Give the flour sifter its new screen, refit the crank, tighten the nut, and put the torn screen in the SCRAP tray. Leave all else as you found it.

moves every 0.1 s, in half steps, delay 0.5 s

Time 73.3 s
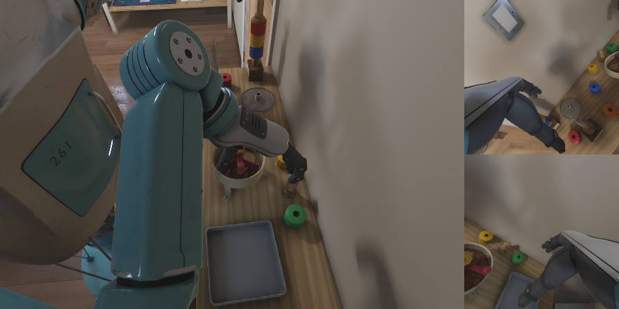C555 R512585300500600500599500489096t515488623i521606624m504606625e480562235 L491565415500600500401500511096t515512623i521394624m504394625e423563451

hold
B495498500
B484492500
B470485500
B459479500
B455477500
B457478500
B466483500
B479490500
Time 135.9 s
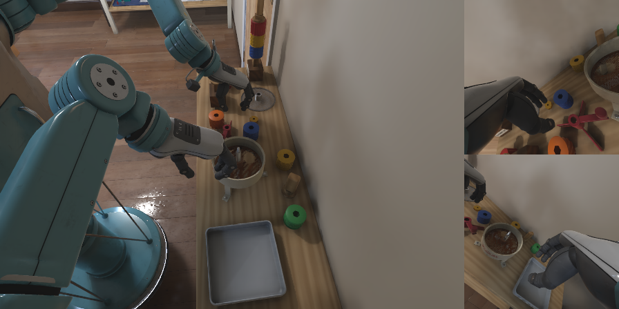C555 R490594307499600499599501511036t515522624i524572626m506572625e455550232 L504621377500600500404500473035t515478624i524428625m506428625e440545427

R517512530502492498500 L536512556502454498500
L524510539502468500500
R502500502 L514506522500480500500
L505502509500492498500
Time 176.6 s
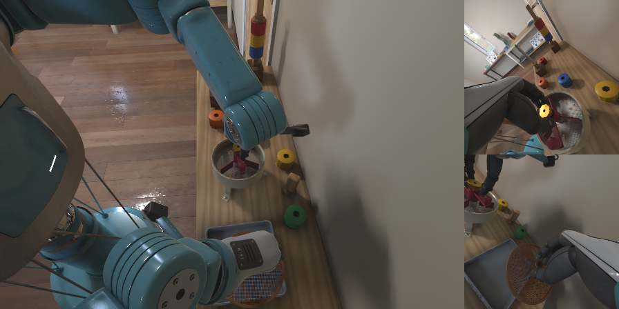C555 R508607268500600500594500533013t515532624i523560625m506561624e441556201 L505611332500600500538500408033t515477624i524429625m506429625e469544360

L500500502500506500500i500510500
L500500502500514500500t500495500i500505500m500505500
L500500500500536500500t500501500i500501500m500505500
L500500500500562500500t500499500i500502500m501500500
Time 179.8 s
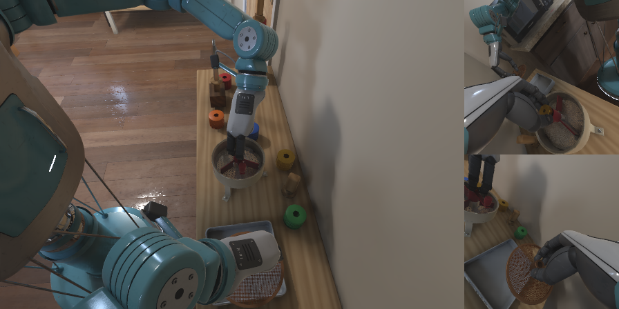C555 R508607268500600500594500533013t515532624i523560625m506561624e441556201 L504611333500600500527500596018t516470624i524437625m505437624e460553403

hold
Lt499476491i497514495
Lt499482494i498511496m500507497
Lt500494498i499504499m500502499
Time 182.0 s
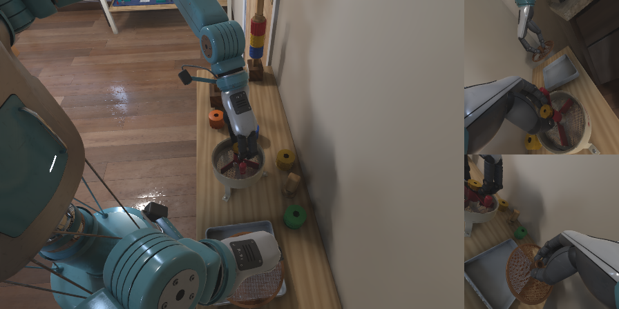C555 R508607268500600500594500533013t515532624i523560625m506561624e441556201 L505611333500600500451500587032t515477624i523429626m506430625e456542410

L502498498500388498500e540512434
Rm499496498 L502500498500380500500
L500500500500376500500e543514400
L498502500502376500500
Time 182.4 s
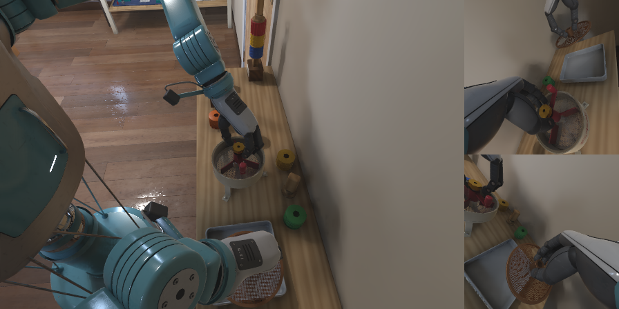C555 R508607268500600500594500533013t514532624i524561625m507561625e441557201 L504611333499600500414499550032t515477624i523429626m506430625e456544411

L498502500502376500500e530498393
L498504500502376502500e523466388
L500500500502376502500e512452393
L500498500502376500500e504478408
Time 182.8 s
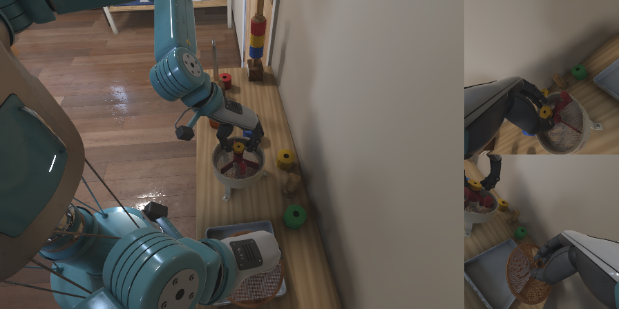C555 R508607268500600500594500533013t514532624i524561625m506561625e441556201 L505611332499600499404499472032t515477624i523429626m506430625e463547398

L500498500502384500500e498498427
L498502500500404500500
L500500498500432500500e496502463
L500500500500466500500
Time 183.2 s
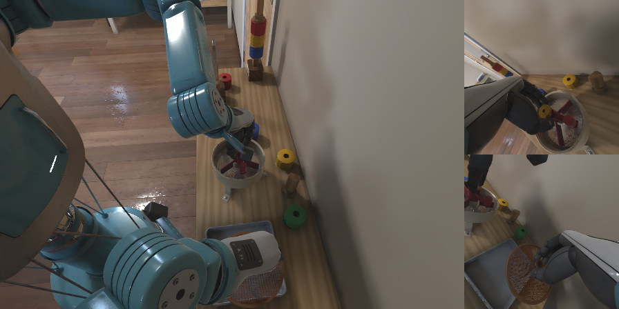C555 R508607268500600500594500533013t514532624i524561625m506561625e441557201 L505612333500600499462499407032t515477624i523429626m506430625e469546377

hold
hold
hold
hold
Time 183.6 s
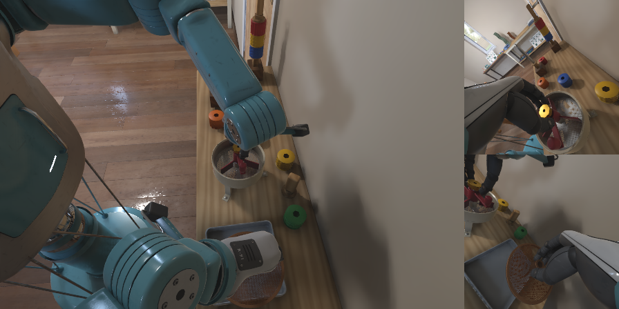C555 R508607268500600500594500533013t514532624i524561625m506561625e441556201 L504612332500600500538500407032t515477624i523429626m506430625e470544361

Lt500496500i500506500m500505500
L500500500500502500500
L500500500500504500500t500496501i500507500m500505500
L500500500500512500500t500496500i500505499m500506499
L500500500500536500500t500496500i500502500m500500499
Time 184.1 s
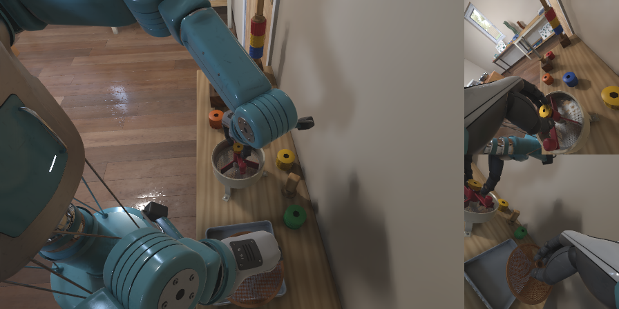C555 R508607268500600500594500533013t514532624i524561625m506561625e441556201 L505611332500600500546500411032t515477624i523429626m506430625e469544359

L500500498500562500500t500495499i500504499m500502499
L500500498500590500500t501486496i499509498m500507498e498462534
L500500500500612500500t501477492i498514496m499512496
Rt501508498i498495498m500496498 L500500500500622500500t502475491i498514495m499513495
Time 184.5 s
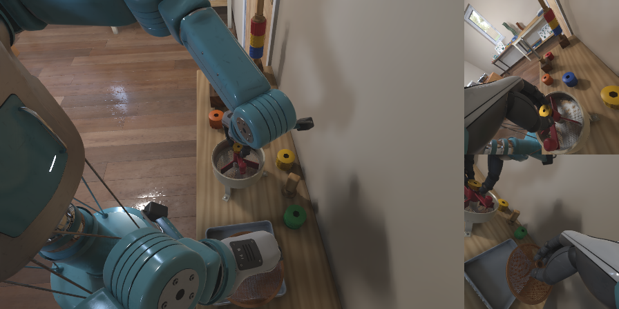C555 R508607268500600500594500533013t514532624i524561625m506561625e441556201 L505611333500600500544500410023t515473625i524435626m506434626e469543359

L500500500500622500500t502474491i498514495m500513495e488456569
L500500500500620500500
L500500500500620500500
L500500500500622500500m499512495
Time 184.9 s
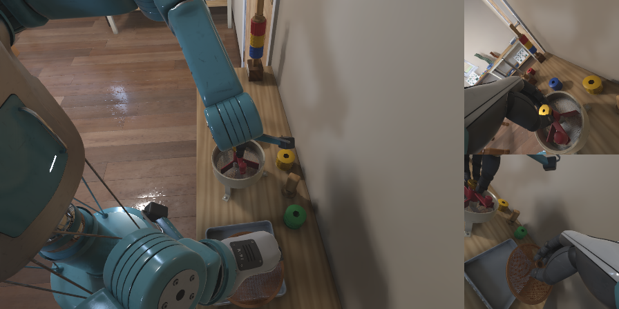C555 R508607268500600500594500533013t514532624i524561625m506561625e441556201 L505611332500600500493500400019t516470624i524437626m506436625e469539363

L500500500500622500500t501476491i498512496
L500500502500622500500t501477492i498511497m499511496
L500500502500616500500t501478493
L502500502500590500500t501479493m500510496
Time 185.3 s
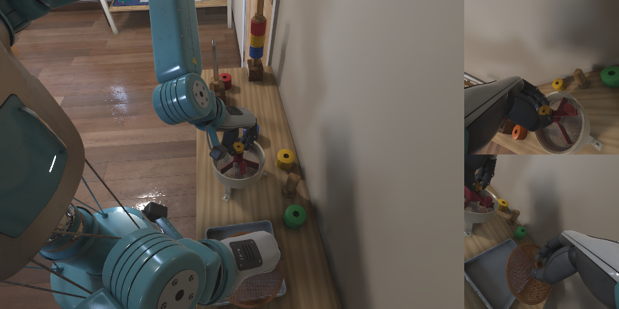C555 R508607268500600500594500533013t515532624i523560625m506560624e441556201 L505612332500600500418500443018t516471625i524439625m507437625e467530378

L502500500498562502500t501481493i497510496
L502502500498548502500t501483494i498509496m500509496
L502502502500544500500t500484495i498508497m499508497
L502500502500544500500t501479493i498510497m499509496e498490496
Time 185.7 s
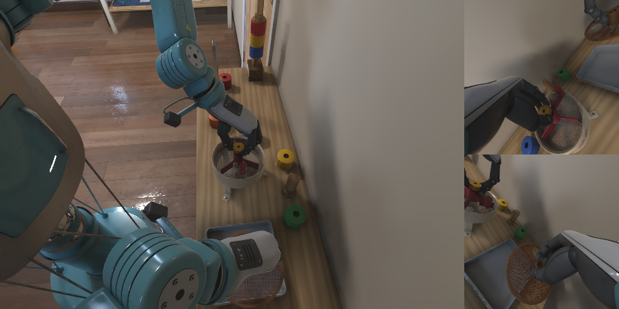C555 R508607268500600500594500533013t515532624i523560625m506560624e441556201 L504612332500600501404500528018t516470624i525439626m506436625e460529399

L502500500500546500500t502475491i498512496m499512495e501530512
L504500500500548498500t502474491i498513496e498564532
L504500500500550498500t501473490e501582528
L502500500500552500500e502580518
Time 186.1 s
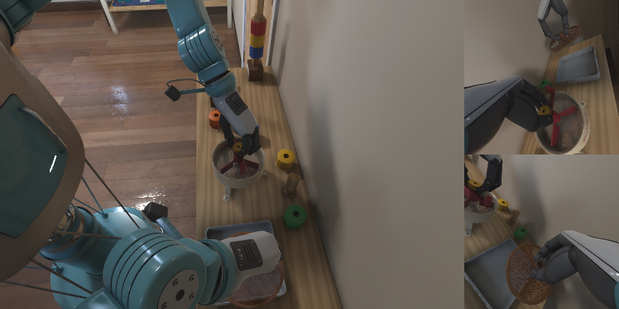C555 R508607268500600500594500533013t515532624i523560625m506560624e441556201 L504612332500600500427500568018t516471624i524439625m507437625e457527404

L504500500500554500500t500474491e506574503
L504500500502572500500t500475491m500510496e514582481
L504500502502594500500
L504502502500610500500t499477492i498511496m500509496
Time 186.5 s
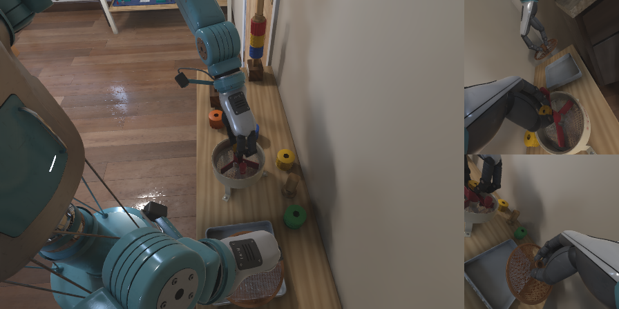C555 R508607268500600500594500533013t515532624i523560625m506560624e441556201 L504612332500600500454500589018t517471624i524439626m506438625e457532406

L504502500500620500500t499479493i497510496
L502502498500612500500t499480493i497510496
L502502498502592502500m500509497e532498393
L502500498502560500500t499477492i498512496m499510496
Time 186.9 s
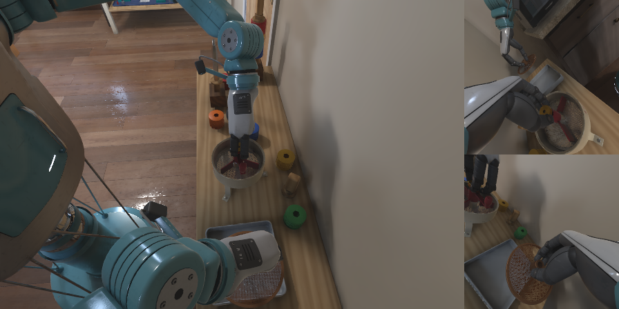C555 R508607268500600500594500533013t515532624i523560625m506560624e441556201 L504612332500600501499499600018t517471624i525439626m506437625e458548407

Ri500496499 L502500498502528500500t499475491i498513495m499511495
Lt499474491i498514495m499512495
hold
Lt499476491
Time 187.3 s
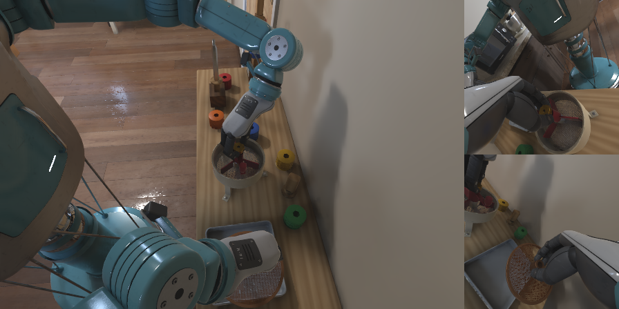C555 R508607268500600500594500533013t515532624i523560625m506560624e441556202 L504612333500600499571501570018t517471624i524438625m506437625e466555388

Lt499488497i498506498m500506498
Lt500501500i499500500m500500501
L502500498502496500500i500499500m500499500
L500502498502492500500t500501500i500499500m500498500
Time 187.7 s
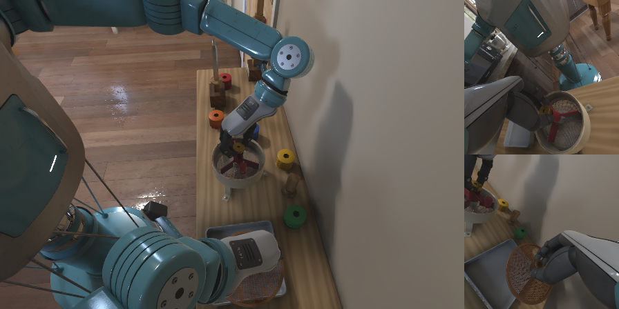C555 R508607268500600500594500533013t515532624i524560625m506560624e441557201 L504612333500600499583501555017t517470624i525439625m506437625e469554379

L500502498500474500500t499501499i500498499m500498499
L500500500500448500500t499503500i500497500m500497500e485494559
L500498502502420500500t498505500i499492500m500495500
L500496502500396500500i499493500
L500498502498388500500t499502500i499496500e456482606
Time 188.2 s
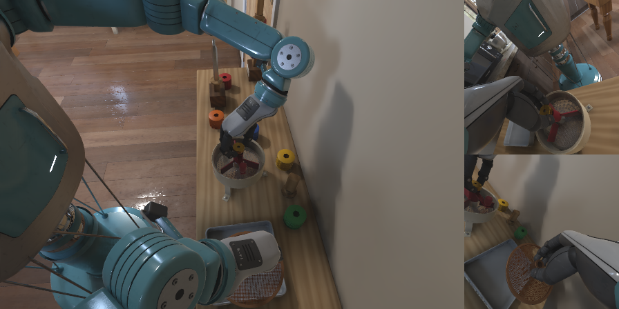C555 R508607268500600500594500533013t515532624i524560625m506560624e441557201 L505611332500600500582501557021t518472624i525436626m506435626e469554379

L500498502498392500500t499500500i499500500
L498498500498402500500i500501500e465454560
L498498500498416500500
L498500500498430500500
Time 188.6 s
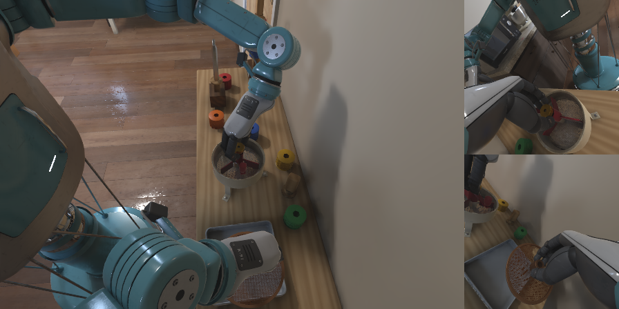C555 R508607268500600500594500533013t515532624i524560625m506560624e441556201 L505611332500600501550499586031t516476624i524430626m506431625e466553390

L498502500498436500500
L498500500500438502500
L498498500500434502500e497508506
L500500498500430500500e499544508
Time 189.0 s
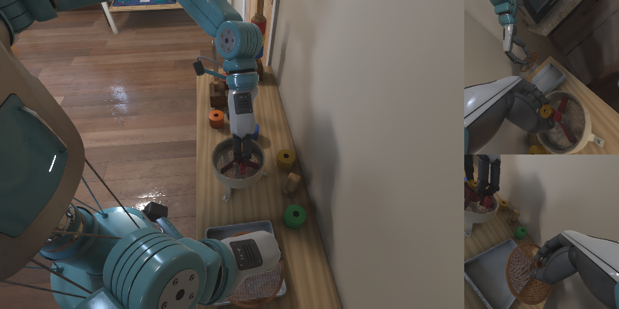C555 R508607268500600500594500533013t515532624i524560625m506560624e441556201 L505611332500600501478499597033t515477624i524429625m506430625e458547408

L504500500498424498500
L504498500500410498500
L500500498500392500500
L502500498500380500500
